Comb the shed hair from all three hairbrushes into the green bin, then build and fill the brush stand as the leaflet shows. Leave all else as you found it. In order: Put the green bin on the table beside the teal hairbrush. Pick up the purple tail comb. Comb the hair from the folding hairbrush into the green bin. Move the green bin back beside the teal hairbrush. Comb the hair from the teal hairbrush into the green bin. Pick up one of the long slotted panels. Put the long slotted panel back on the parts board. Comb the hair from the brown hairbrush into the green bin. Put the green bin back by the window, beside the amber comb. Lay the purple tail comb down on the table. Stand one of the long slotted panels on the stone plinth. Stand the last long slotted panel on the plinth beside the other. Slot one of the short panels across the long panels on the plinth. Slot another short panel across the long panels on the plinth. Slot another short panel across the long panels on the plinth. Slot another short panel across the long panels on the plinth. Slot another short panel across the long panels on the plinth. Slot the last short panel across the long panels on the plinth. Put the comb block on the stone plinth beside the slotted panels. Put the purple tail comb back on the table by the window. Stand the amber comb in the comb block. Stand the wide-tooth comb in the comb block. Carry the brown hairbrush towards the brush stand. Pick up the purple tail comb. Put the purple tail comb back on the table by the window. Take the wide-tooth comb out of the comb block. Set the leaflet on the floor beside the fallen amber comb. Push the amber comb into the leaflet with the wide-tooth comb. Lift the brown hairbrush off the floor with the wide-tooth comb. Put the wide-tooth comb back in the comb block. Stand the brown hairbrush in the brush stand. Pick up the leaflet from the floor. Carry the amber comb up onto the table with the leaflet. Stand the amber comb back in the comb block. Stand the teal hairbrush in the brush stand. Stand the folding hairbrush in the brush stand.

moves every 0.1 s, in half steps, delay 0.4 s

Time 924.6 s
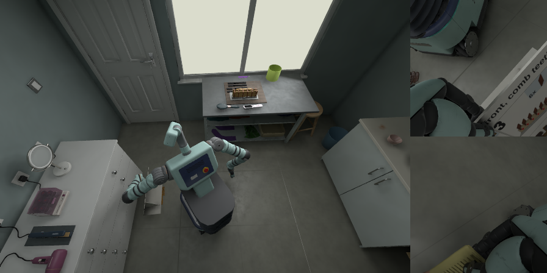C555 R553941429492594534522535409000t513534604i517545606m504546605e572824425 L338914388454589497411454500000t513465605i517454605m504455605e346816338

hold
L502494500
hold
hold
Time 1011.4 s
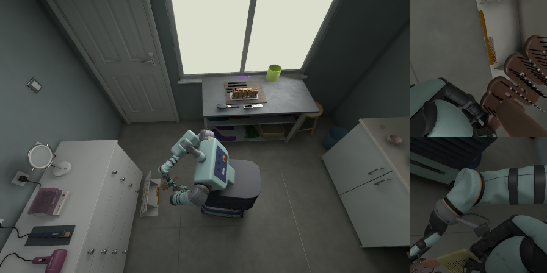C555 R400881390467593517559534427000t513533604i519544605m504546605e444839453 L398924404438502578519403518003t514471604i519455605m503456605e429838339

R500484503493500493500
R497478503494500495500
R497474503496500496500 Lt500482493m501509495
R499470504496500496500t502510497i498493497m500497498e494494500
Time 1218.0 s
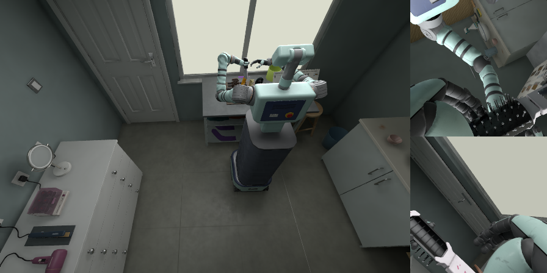C555 R598715580422517439440511579054t513506605i518573605m503573606e686719527 L575704573567539564428510569034t513485604i518440605m503438605e524735511

R524488488 L522538502498468508500t501488498i499508498
R510494494 L512550502498466504500t501489499i500507499
R502496496500498500500 L506558504500464502500t501490499i500506499m500504499e521542454
L506562502502464504500t501489498i500507498e511538450
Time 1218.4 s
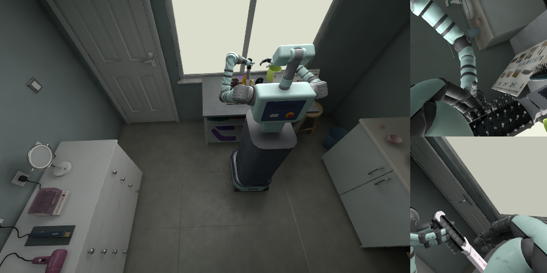C555 R615710573422517439440511580054t513506605i518573605m503573606e701719520 L584706575545549574413505550033t513485604i518440605m504439605e530737511

L504560500502466504500t501487498i499508498m500505498e505534452
L504556500502470502500i499509498e499526458
L504554502502476502500e497520464
L502544500502486502500e498516470
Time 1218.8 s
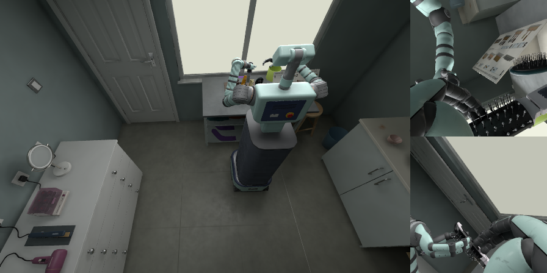C555 R619709572423516439440511579054t513506605i518573605m503573606e704718519 L586718577523552582403502526033t513485605i518440605m504439605e536746503

L500534498502492502500t500489498i500507499e490508480
L500522498t500491499i500506499m500504499e480502492
L498512498500500500500e480498498
L498506498e488498500
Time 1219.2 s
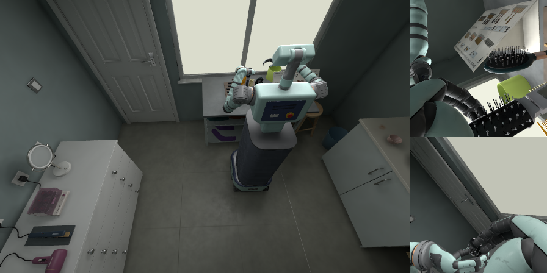C555 R619709571423516438439511579054t513506605i518573605m503573606e704718519 L587731578502551586400499503033t513485604i517440605m504439605e536752494

hold
hold
hold
hold
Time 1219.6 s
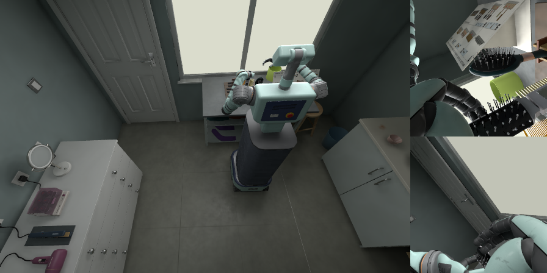C555 R618709572423516438439511579054t513506605i518573605m503573606e704718519 L587737578499551586400499499034t513485604i517440605m504439605e533753491

hold
R496498498 L496496498
hold
hold
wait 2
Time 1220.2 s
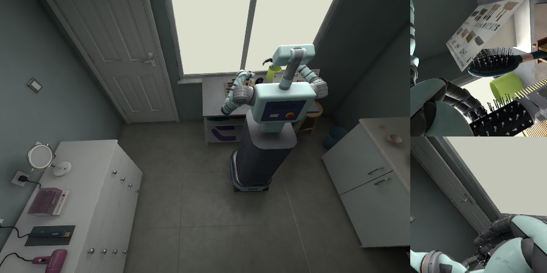C555 R618709572423516438439511579054t513506605i518573605m503573606e704718519 L587737578499551586400499500034t513485604i517440605m504439605e533753491

L500498496
L500500496500498500500
L500500498500496500500
L502500498
L502500496500498500500t499491499
L500502496
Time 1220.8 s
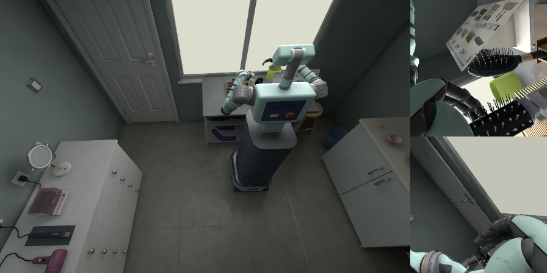C555 R618709572423516438439511579054t513506605i518573605m503573606e703718519 L587737578499551586400499500034t513485604i517440605m504439605e532753491

L500506498502498500500
L500508498
L500510496
L500510496
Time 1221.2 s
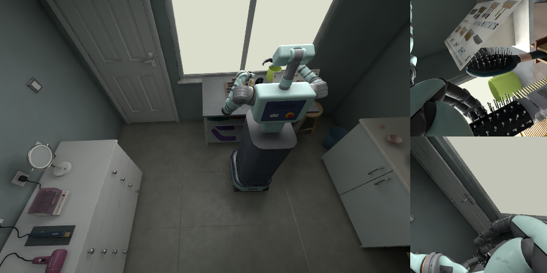C555 R618709572423516438439511579054t513506605i518573605m503573606e703718519 L587738578497551586400499497034t513486604i517440605m504439605e533753490

L500510498
L500506498
L498502498
L498500498
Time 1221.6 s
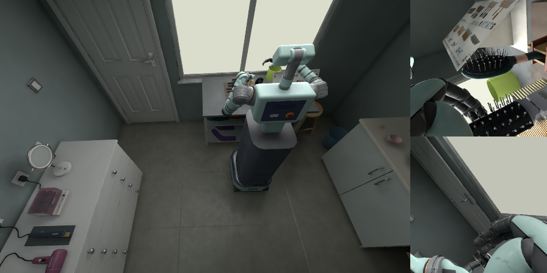C555 R618709572423516438439511579054t513506605i518573605m503573606e703718519 L587741578496550586400498497034t512486604i517440605m504439605e534754488

hold
hold
hold
L500504498500502500500
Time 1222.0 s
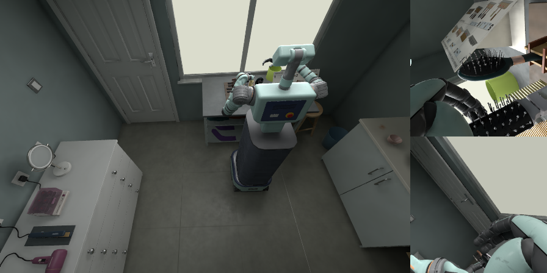C555 R618709572423516438439511579054t513506605i518573605m503573606e703718519 L587743578496550586400499497034t512486604i517440605m504439605e534754487

L500514498500504500500
L498526498500508500500
L498536496500510498500
L498540496502510498500e486502486
L500536496502510500500e490502488
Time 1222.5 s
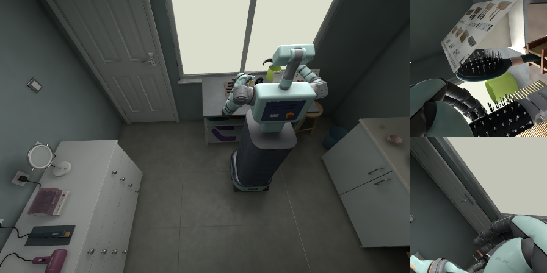C555 R618709572423516438439511579054t513506605i518573605m503573606e703718519 L587744578497550586400498498034t512486604i517440605m504439605e533754487

L500532498500508500500e492500492
L498524498500504500500
L498514498
L500508498
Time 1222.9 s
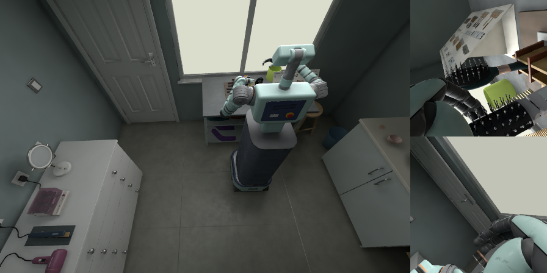C555 R618709572423516438439511579054t513506605i518573605m503573606e703718519 L587752578504550587400499505034t512486604i517440605m504439605e530755484

hold
hold
Lt502489498i501506499m499504499
Lt502487498i501507499
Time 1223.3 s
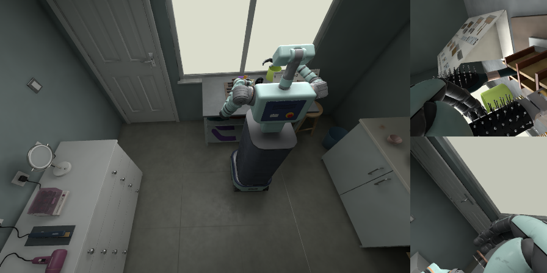C555 R618709572423516438439511579054t513506605i518573605m503573606e703718519 L587757578506550587400499507034t512486604i517440605m504439605e529755482

Lt502490499i500506499m500504499
Lt500497500i499502500m501501500
Lt500501500i499500500m501500500
Lt500502500i500499500m500499500
Lt500502500i500498500m500498500
Lt500502500i500497500m500497500
Lt501505500i500493500m500494500
Lt501510500i500488500m500489500
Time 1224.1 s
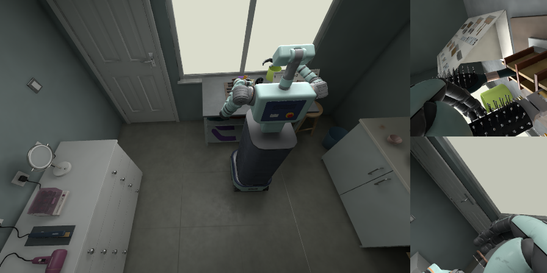C555 R618709572423516438439511579054t513506605i518573605m503573606e703718519 L587758578506550587400499507036t511487604i517439606m503437605e529755482

Lt501512500i500486500m500487500
Lt501508500
hold
Li501498500
hold
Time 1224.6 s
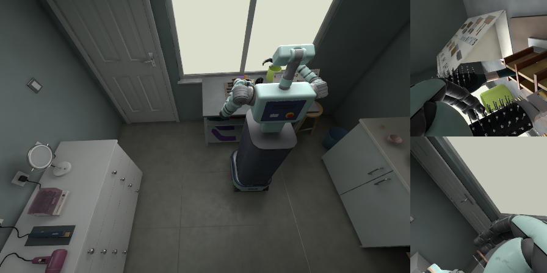C555 R618709572423516438439511579054t513506605i518573605m503573606e703718519 L587758578506550587400499507048t512492605i517431606m503431606e529755482

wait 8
L498494492
L498490484
L498484474
L497478464
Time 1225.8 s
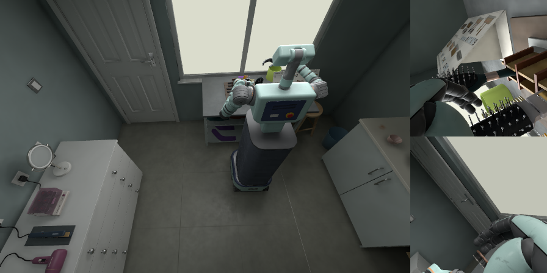C555 R618709572423516438439511579054t513506605i518573605m503573606e703718519 L587758578506550587400499507066t513500604i518421606m503422605e529755482

L497470452
L495464444e492506470
L485460444e486504470
L471458450e472498476
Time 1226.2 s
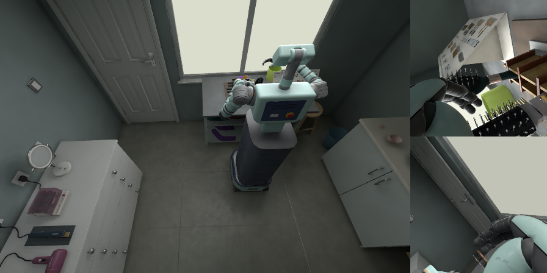C555 R618709572423516438439511579054t513506605i518573605m503573606e703718519 L587756575506550587400499507066t513500604i518421606m503422605e528756480

L451458465e454486485
L432458481e438476493
L420458491e430468495
L416458495e430464493
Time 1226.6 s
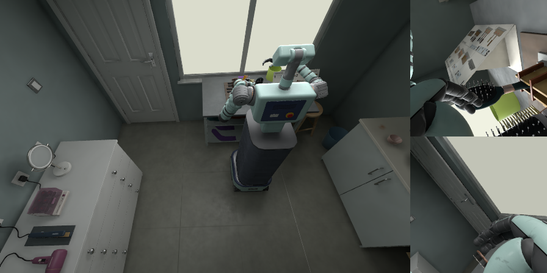C555 R618709572423516438439511579054t513506605i518573605m503573606e703718519 L585749564506550587400499507066t513500604i518421606m503421605e526757474

L418458495e434460491
L424460495e442462487
L442468497
L462478497
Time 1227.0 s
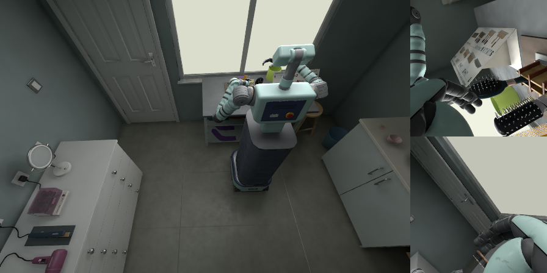C555 R618709572423516438439511579054t513506605i518573605m503573606e703718519 L572740558506550586400499507066t513500604i518421606m503421605e513752471

L482488498
hold
hold
hold
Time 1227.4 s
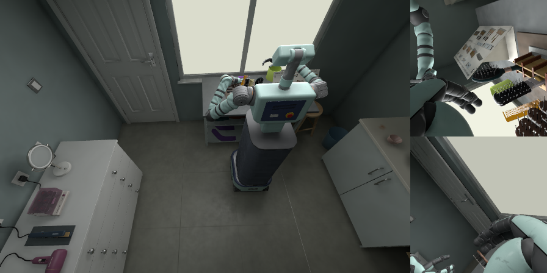C555 R618709572423517438439511579054t513506605i518573605m503573606e703718519 L556732558506550586400499508066t513500604i518421606m503421605e501744468

L500498498
hold
R504496494t500494500i500506500m500506500 L496496498t500506500i500494500m500494500
R510496488t500489500i500511500m500511500 L490492498t500510499i500491499m500489500
R520494476t500484499i500514500m500516500 L480488498i500492499
R533492465i500510499 L468482495t500505499
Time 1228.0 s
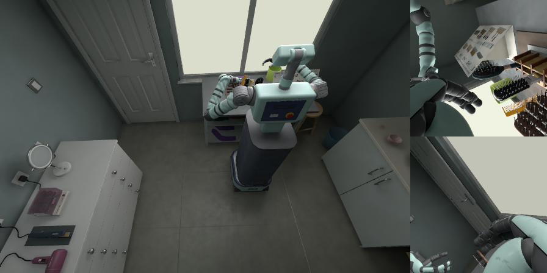C555 R618709572423517438439511579054t513506605i518573605m503573606e703718519 L553731558506550587400499507066t513500604i518421606m503421605e499743467

R543490453i500506499 L456478495
R551488445 L448474497e476478490
R555488441 L446472497e478478492
R557488441 L446472497e478478490
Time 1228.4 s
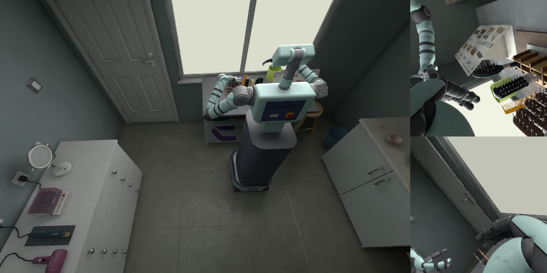C555 R619709570423517439439511579070t513498605i518581605m503581606e706719517 L551731558506550587400499507081t513507604i518414605m503414606e497741467

R557488441 L452476499
R557486441 L464482499
R553488443 L476486498500500500500
R547490451e527504448 L488492498
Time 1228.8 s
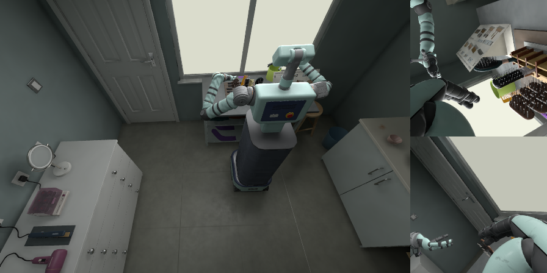C555 R631707558423517439440511579081t513490603i518590604m503590606e718719507 L540725557506550587400499508081t513510603i518413605m503411606e491736464

R537492461e515508460 L494496498
R524494472
R514496484
R506496494
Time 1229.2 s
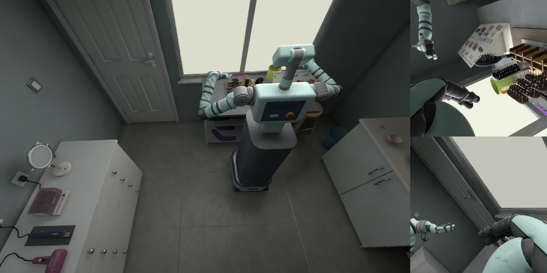C555 R643705546422517439440511579081t513490603i518589604m503590606e728717494 L531722557507550586400499508081t513511603i518413605m503411606e488732462

hold
hold
hold
hold
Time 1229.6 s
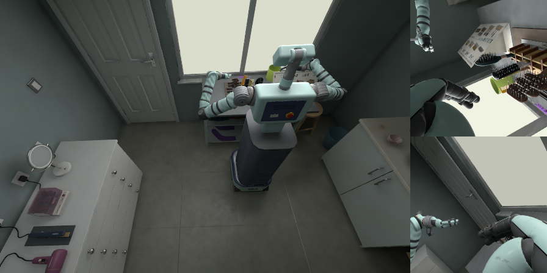C555 R648704540423517439440511579081t513490603i518589604m503590606e731717487 L531721557506550586400499508081t513511603i518413605m503411606e488732462

hold
hold
hold
hold
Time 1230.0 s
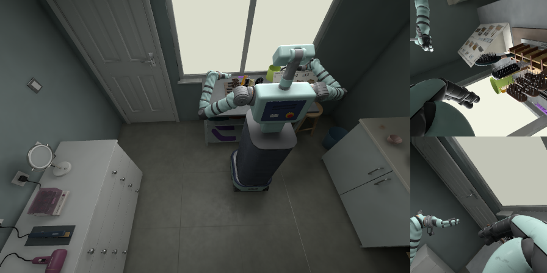C555 R649704540423517438439511579081t513490603i518589604m503590606e731717487 L531721557506550586400499508081t513511603i518413605m503411606e488732462

hold
hold
hold
hold
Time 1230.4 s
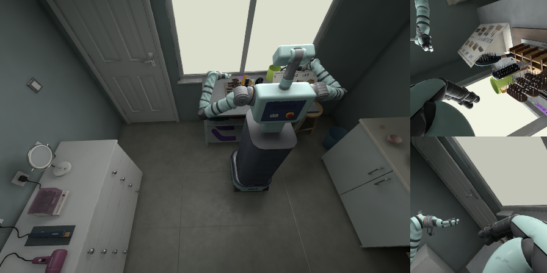C555 R649704540423517438439511579081t513490603i518589604m503590606e731717487 L531721557506550586400499508081t513511603i518413605m503411606e488732462

hold
hold
hold
hold
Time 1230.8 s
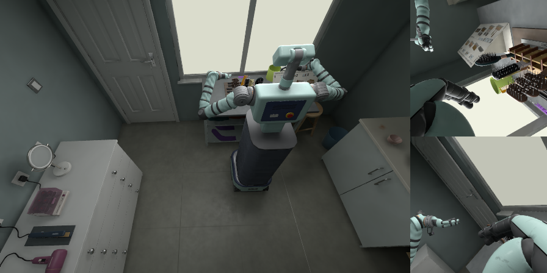C555 R649704540423517438439511579081t513490603i518589604m503590606e731717487 L531721557506550586400499508081t513511603i518413605m503411606e488732462

done
